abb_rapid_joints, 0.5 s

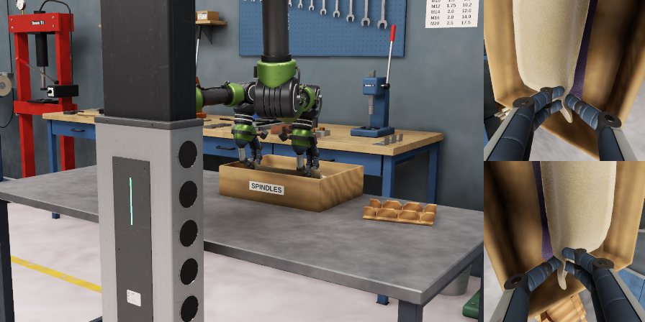R joints -19 0 94 4 -106 19, 477 -99 106, 44 0 -90, 90 1 44, 0, tips 0 -12 144, 12 5 147, -12 4 147. L joints -16 -1 95 4 -107 18, 474 116 106, 44 0 -90, -90 -1 -44, 1, tips 0 10 145, 12 -8 147, -12 -8 147. Torso joints 839. Base. Camera -1134 -1025 458, 79 58 -17, 59 -80 0
T_ROB_R: MoveAbsJ [-18.7,-0.3,93.7,4.4,-106.5,18.9], vmax, fine, tool0;
T_ROB_R: g_MoveTo 0.0;
T_ROB_R: Set_thumb [0.0,-12.0,144.4];
T_ROB_R: Set_index [11.5,5.1,146.7];
T_ROB_R: Set_middle [-11.5,3.8,147.0];
T_ROB_L: MoveAbsJ [-16.4,-1.3,94.8,4.3,-106.8,17.8], vmax, fine, tool0;
T_ROB_L: g_MoveTo 0.7;
T_ROB_L: Set_thumb [0.0,9.6,145.1];
T_ROB_L: Set_index [11.5,-8.1,147.4];
T_ROB_L: Set_middle [-11.5,-8.4,146.5];
Set_torso [838.9];
Set_base [0.0,0.0,0.0];

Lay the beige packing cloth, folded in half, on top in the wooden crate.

T_ROB_R: MoveAbsJ [-18.6,-0.1,92.5,3.9,-104.0,18.6], vmax, fine, tool0;
T_ROB_R: Set_thumb [0.0,6.5,135.6];
T_ROB_R: Set_index [11.5,-10.3,139.0];
T_ROB_R: Set_middle [-11.5,-12.8,139.0];
T_ROB_L: MoveAbsJ [-16.3,-1.3,93.7,3.8,-104.0,17.5], vmax, fine, tool0;
T_ROB_L: g_MoveTo 0.0;
T_ROB_L: Set_thumb [0.0,-10.7,134.7];
T_ROB_L: Set_index [11.5,9.6,139.0];
T_ROB_L: Set_middle [-11.5,6.1,139.9];
